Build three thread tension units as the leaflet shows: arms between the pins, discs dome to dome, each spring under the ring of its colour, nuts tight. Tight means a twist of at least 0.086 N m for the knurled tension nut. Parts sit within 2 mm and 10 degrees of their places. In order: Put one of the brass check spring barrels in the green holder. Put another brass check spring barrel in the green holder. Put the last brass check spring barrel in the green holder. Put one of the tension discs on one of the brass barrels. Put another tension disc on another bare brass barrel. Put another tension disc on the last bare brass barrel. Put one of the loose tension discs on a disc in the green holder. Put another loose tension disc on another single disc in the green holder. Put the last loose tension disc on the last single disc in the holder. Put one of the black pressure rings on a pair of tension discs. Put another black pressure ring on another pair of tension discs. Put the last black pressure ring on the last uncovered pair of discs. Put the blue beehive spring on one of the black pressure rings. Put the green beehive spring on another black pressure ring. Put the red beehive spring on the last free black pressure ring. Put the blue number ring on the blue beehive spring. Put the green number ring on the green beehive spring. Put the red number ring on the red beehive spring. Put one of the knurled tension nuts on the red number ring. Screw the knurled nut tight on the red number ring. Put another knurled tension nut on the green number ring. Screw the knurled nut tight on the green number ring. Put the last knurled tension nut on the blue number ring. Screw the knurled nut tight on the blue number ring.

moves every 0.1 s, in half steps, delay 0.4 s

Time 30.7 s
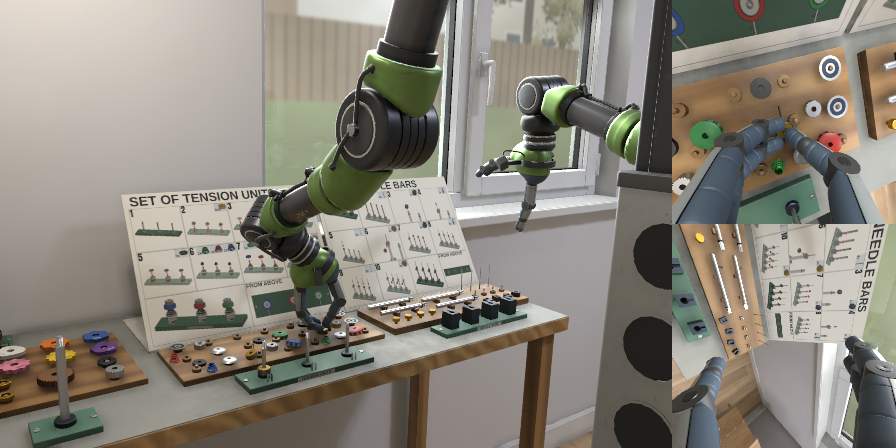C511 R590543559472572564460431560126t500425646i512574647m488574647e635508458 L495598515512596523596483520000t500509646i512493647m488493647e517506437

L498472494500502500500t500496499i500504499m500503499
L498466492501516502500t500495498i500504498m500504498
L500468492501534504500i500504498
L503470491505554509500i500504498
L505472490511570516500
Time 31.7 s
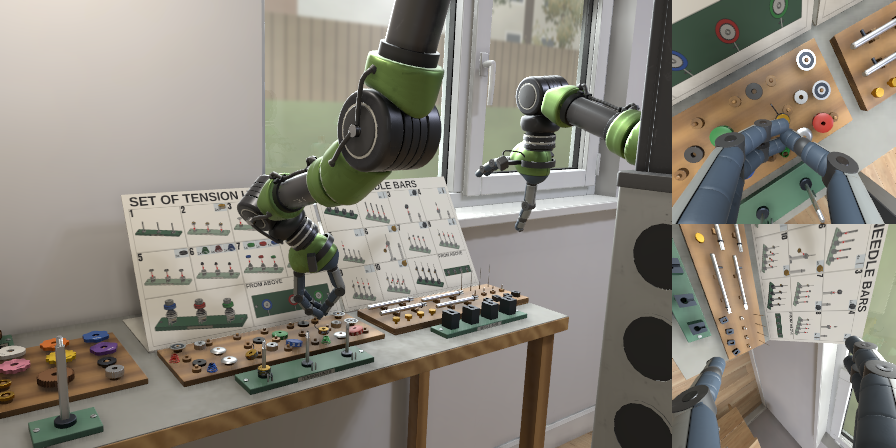C511 R590543559472572564460431560126t500425646i512574647m488574647e635508458 L496590513513596524598491484000t500504643i512497645m488496645e518506437

L515482473518578540500
L515484473509580539500
L516484470501580539500
L516486470497580538500
L518488468494580537500
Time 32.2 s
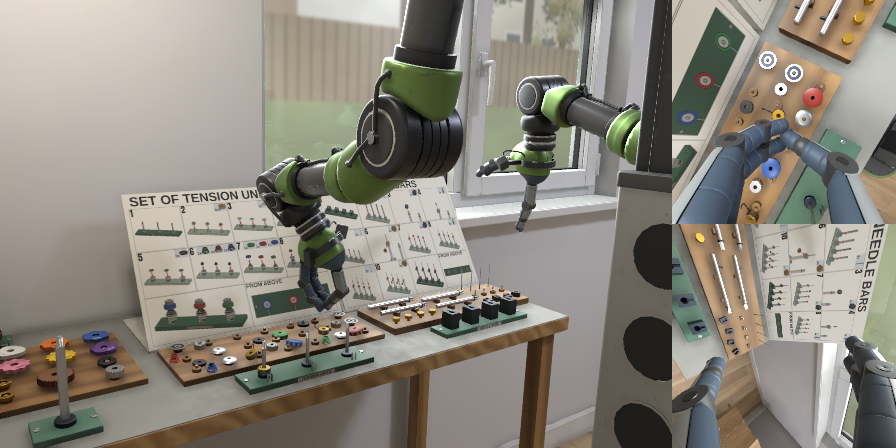C511 R590543559472572564460431560126t500425646i512574647m488574647e635508458 L498586508505594533575518436000t500504643i512497645m488496645e525508430

L518488468494580537500
L517490466492582538500
L518492468489582534500
L518494468486582529500
L516494470482584524500
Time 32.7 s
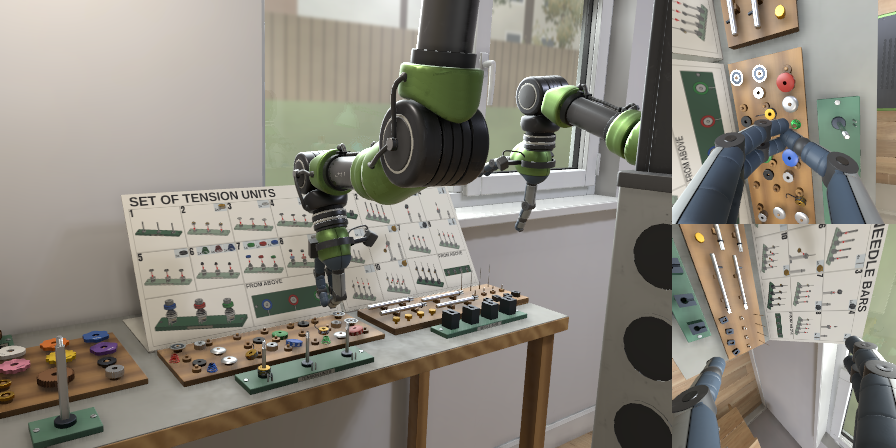C511 R590543559472572564460431560126t500425646i512574647m488574647e635508458 L501584502499595532523531408000t500504643i512497645m488496645e530509423

L515494473478584519500
L513496473475584514500
L512498476474584510500
L510498478474586505500
L510500478478586502500
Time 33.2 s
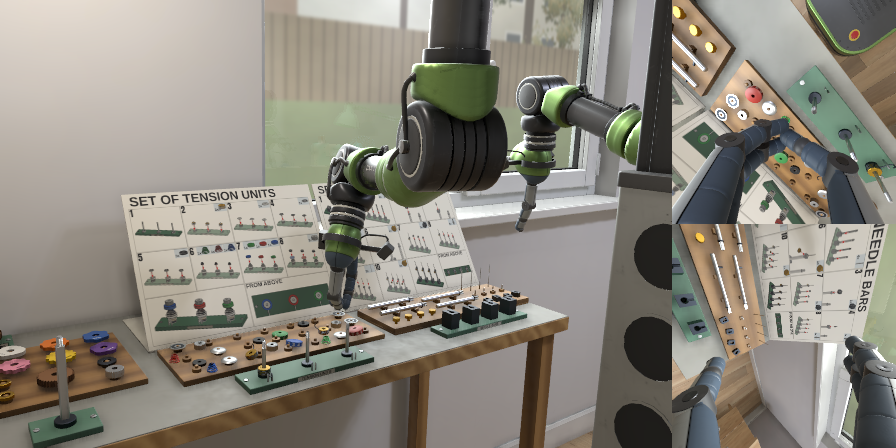C511 R590543559472572564460431560126t500425646i512574647m488574647e635508458 L504582496496597524462521410000t500504643i512497645m488496645e533510416

L507500481483578499500
L506500486487566498500
L505502488491548497500
L505502490493532496500
L504502493
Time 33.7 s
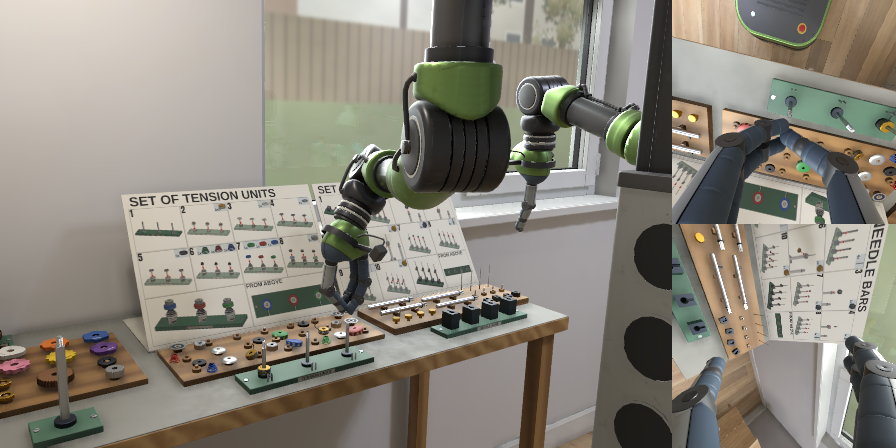C511 R590543559472572564460431560126t500425646i512574647m488574647e635508458 L506582492502600508417507444000t500504643i512497645m488496645e534510413

hold
hold
hold
Lm500503499
Lt500500499i500500499m500499500
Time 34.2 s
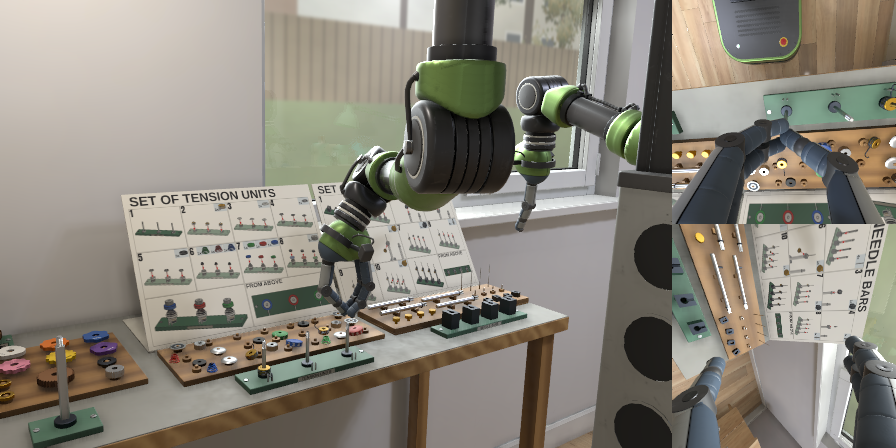C511 R590543559472572564460431560126t500425646i512574647m488574647e635508458 L507583490506600502407506464000t500504643i512497645m488496645e534510412

Lt500509501i500491501m500491501
L501500498t500515502i500485501m500486501
Lt500515502i500485501m500486501
Li500490501
Lm500495501
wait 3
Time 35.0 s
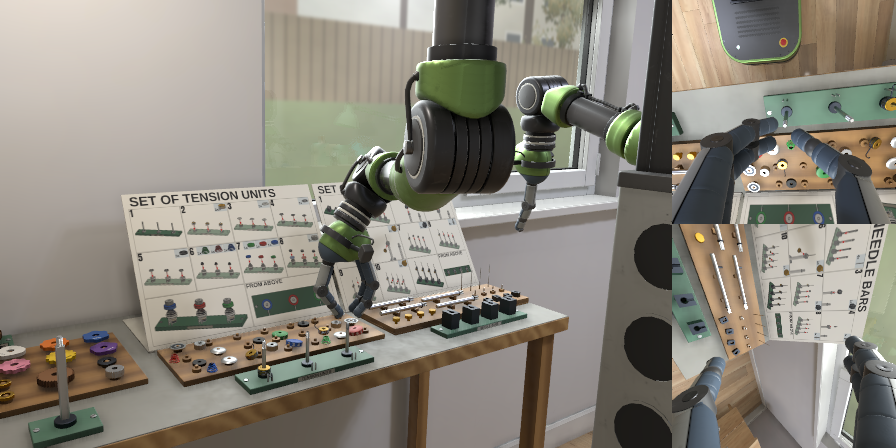C511 R590543559472572564460431560126t500425646i512574647m488574647e635508458 L507583490506600502407506464020t500519645i512482646m488482646e534510411

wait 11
L500498500501486502500
L498496501502470501500
L497496505509448502500
L496496507515430502500
L495496512520418503500
L494496514523412500500
L493498519524412497500
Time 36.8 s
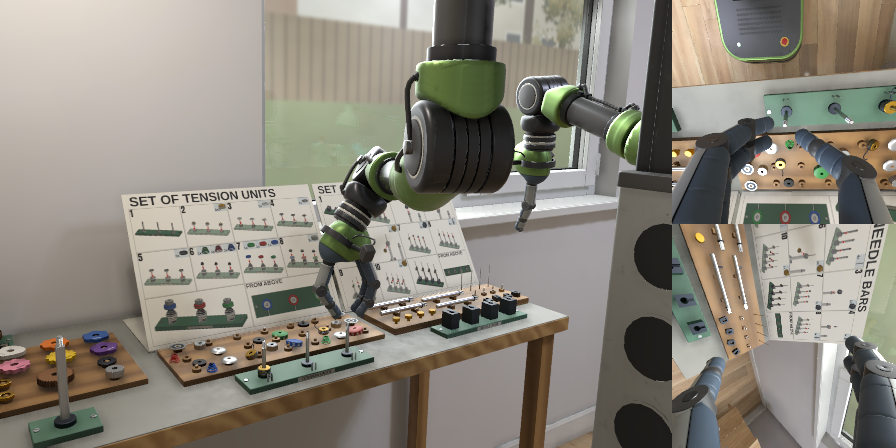C511 R590543559472572564460431560126t500425646i512574647m488574647e635508458 L507583490505600505412507452023t500521645i512481647m488480647e534510413

L492500521526412495500
L489500526525412493500
L488500529524412489500
L488502531519412486500
L487502533516410483500
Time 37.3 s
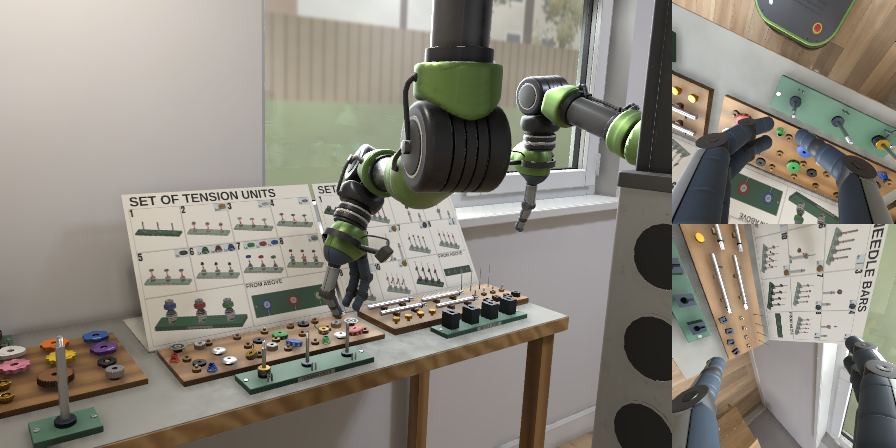C511 R590543559472572564460431560126t500425646i512574647m488574647e635508458 L506582494499598519448516416023t500521645i512481647m488480647e533510415

L487504533511410480500
L485506536508410479500
L485508536503410476500
L486508537501412475500
L485510536495412476500
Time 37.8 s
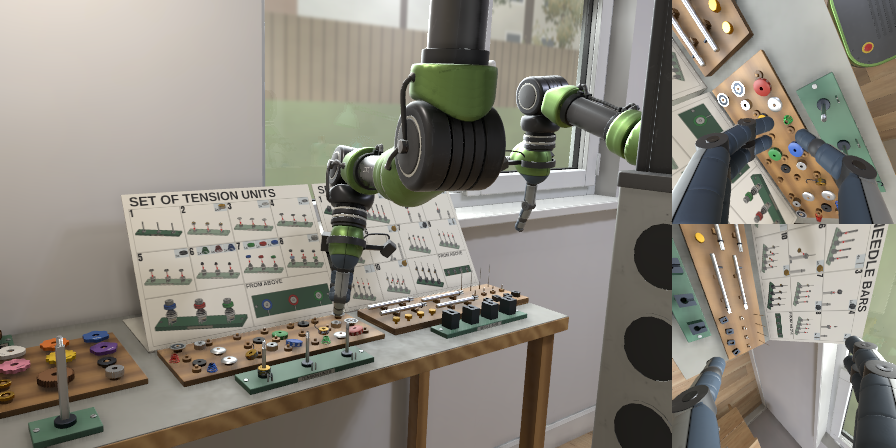C511 R590543559472572564460431560126t500425646i512574647m488574647e635508458 L503583500491595530507531405023t500521645i512481647m488480647e532510420

L487512533491412476500
L489514533485412477500
L488516531483412478500
L490518528480412481500
L490520524481414485500
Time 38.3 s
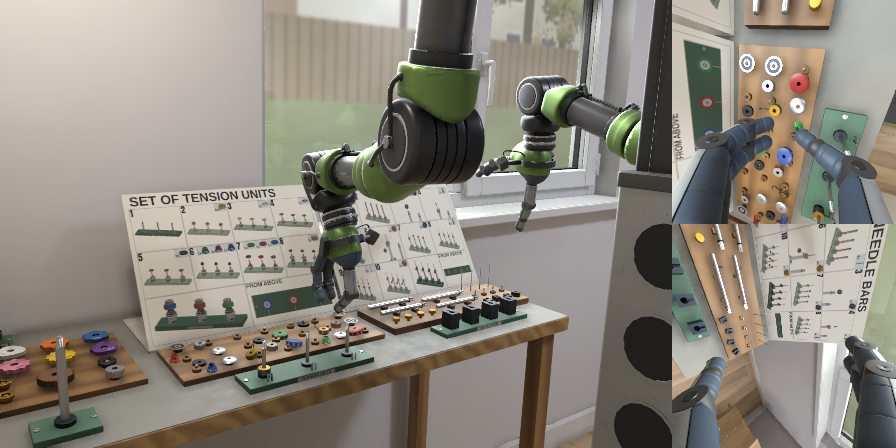C511 R590543559472572564460431560126t500425646i512574647m488574647e635508458 L500585508488596524565526429023t500521645i512481647m488480647e527508430

L491520519484422488500
L494522514489436493500
L497526509494458495500
L498526507
L499520502
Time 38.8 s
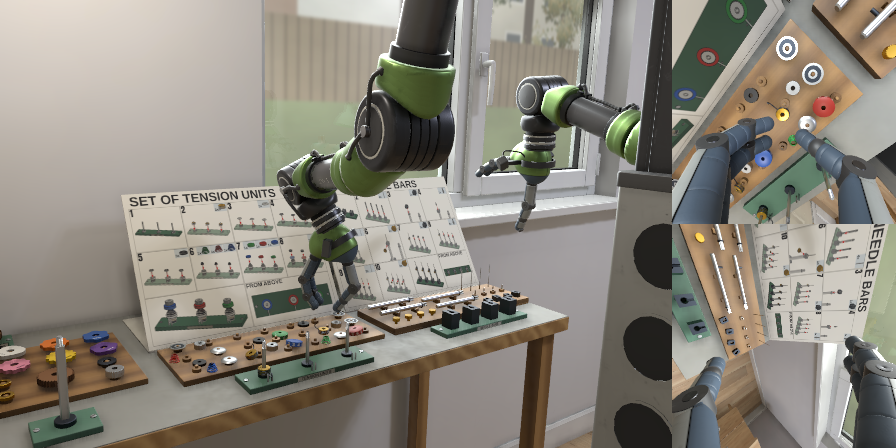C511 R590543559472572564460431560126t500425646i512574647m488574647e635508458 L498589514492600506597509478023t500521645i512481647m488480647e521505441

L500510500500498500500
hold
hold
hold
L499500498t500496500i500505500m500505500
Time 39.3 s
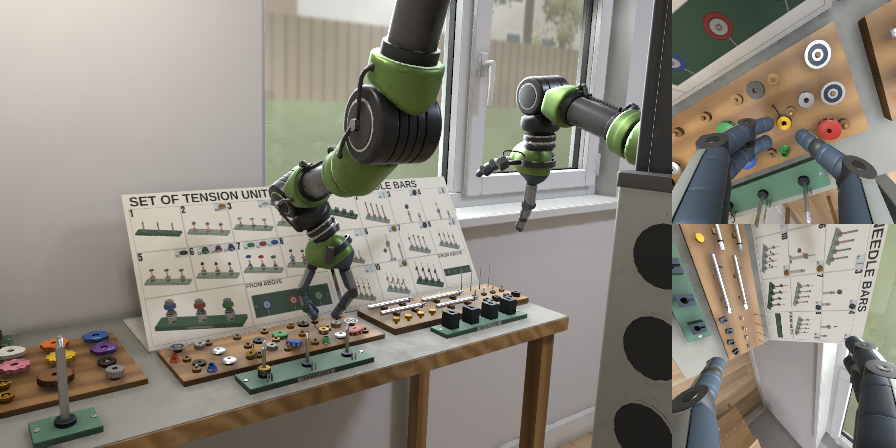C511 R590543559472572564460431560126t500425646i512574647m488574647e635508458 L497594516494600500600506501023t500521645i512481647m488480647e519504444

L499506498
L499510498t500496500i500505500m500505500
L499514498t500499500i500501500m500501500
L499514498t500496499i500503499m500503499
L499514498t500498500i500501500m500502500
L501514498i500502499m500502499
L501512498t500496499i500504499m500504499
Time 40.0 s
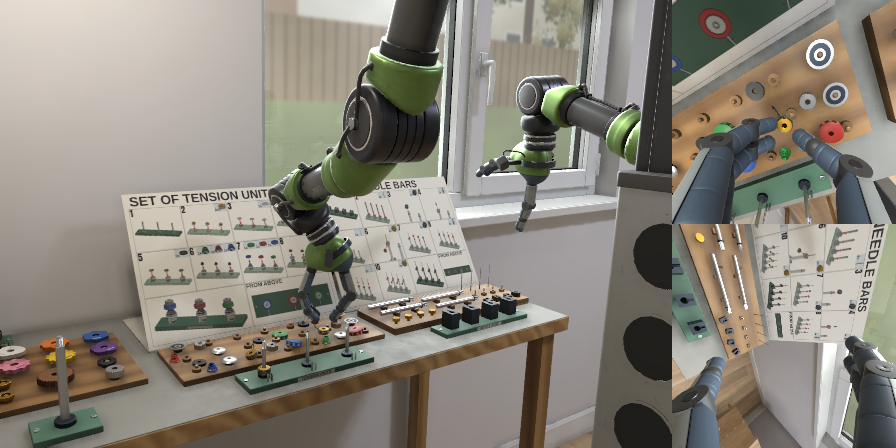C511 R590543559472572564460431560126t500425646i512574647m488574647e635508458 L497595516494600500600506501015t500517645i512485647m488485647e518504445

L501510498t500499500i500501500m500501500
Lt500496498i500503499m500503499
L500504500t500501501i500498501m500498501
hold
Lt500502502m500498501
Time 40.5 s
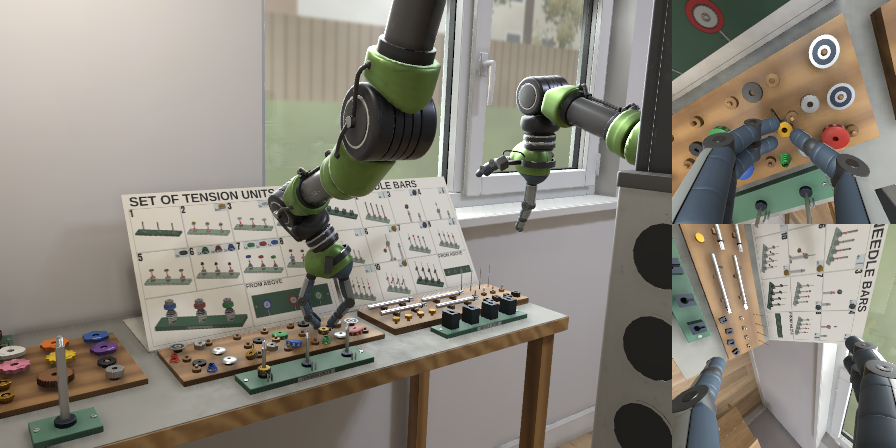C511 R590543559472572564460431560126t500425646i512574647m488574647e635508458 L497598515494600500600506501008t500513645i512489646m488488646e518503446

L501500498t500502501
Lt500501501i500501500m500501500
Lt500497500i500505500m500505500
Lt500499500
Li500505500m500505500
Lt500501500i500505500m500505500
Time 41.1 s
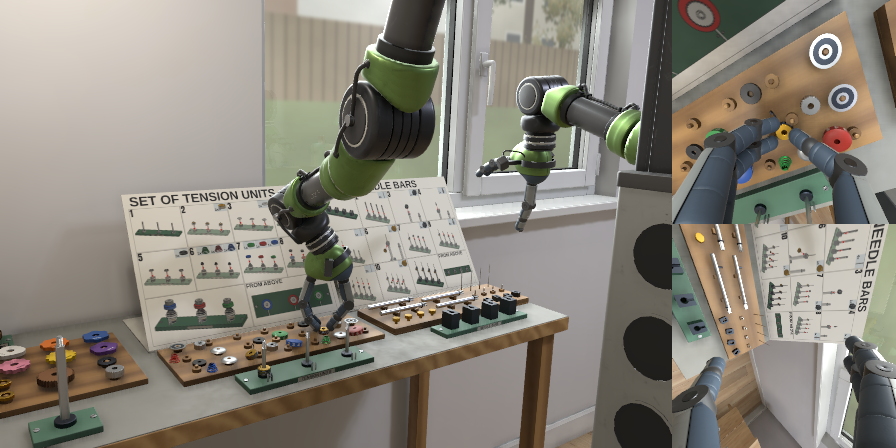C511 R590543559472572564460431560126t500425646i512574647m488574647e635508458 L497599516494600500600506501010t500514646i512487647m488487647e517503447

Lt500498500i500501500m500501500
Lt500495498i500503498m500503498
Lt500493497i500504497m500504497
Lt500493497
Lt500494498i500505498m500505498
L501498498t500494498i500506498m500506498
L501496498
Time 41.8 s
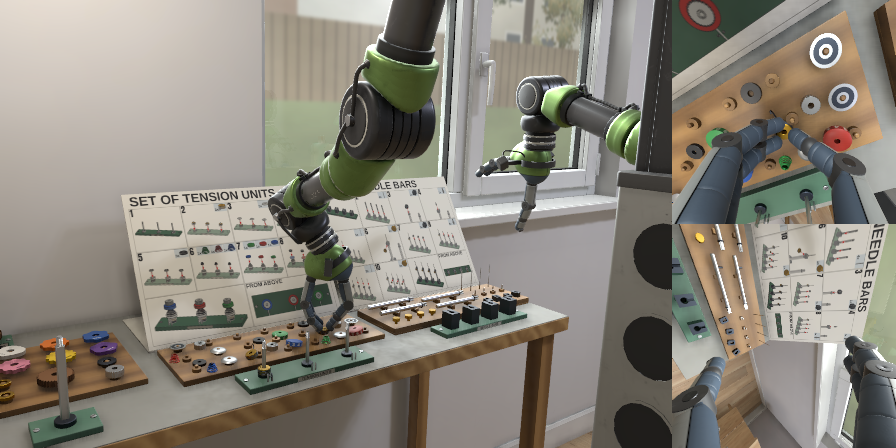C511 R590543559472572564460431560126t500425646i512574647m488574647e635508458 L497599515494600500600506501002t500511645i512492646m488491647e517503447

L501492498
L502482499
L502470499
L503464497502512501500
L503466495502530501500
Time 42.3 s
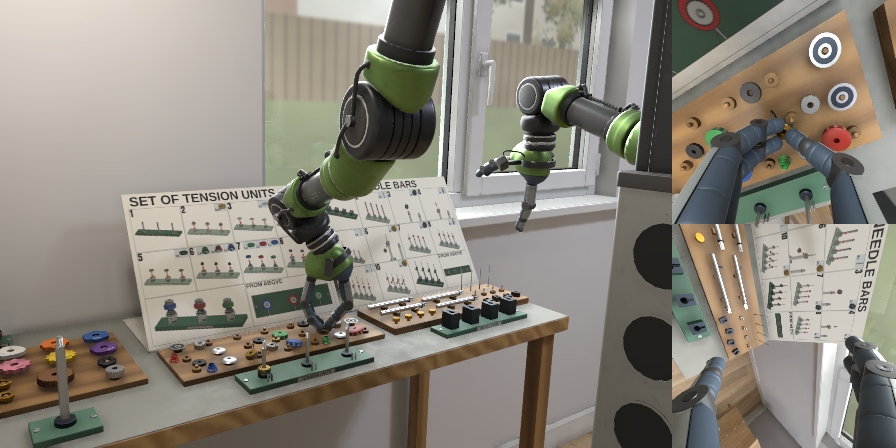C511 R590543559472572564460431560126t500425646i512574647m488574647e635508458 L497599515494600500600506501000t500510644i512492646m488492646e518503446

L503470491507554504500
L505470488513572509500
L505472482516582512500
L508472479517588516500
L510474476516590518500
